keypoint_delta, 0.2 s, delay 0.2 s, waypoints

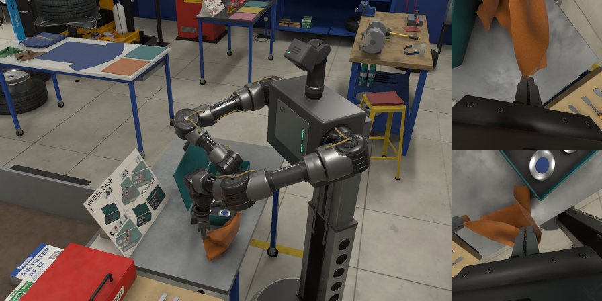R 19 1199 1350, 0 100 -1, 65 1 76, 3. L -110 1227 1265, 0 100 0, 15 0 -99, 2. Base. Camera 2168, -1 54 84, 100 2 0

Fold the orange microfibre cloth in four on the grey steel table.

R488465493505500504495499500 L483448488505500496496500504 B500500500
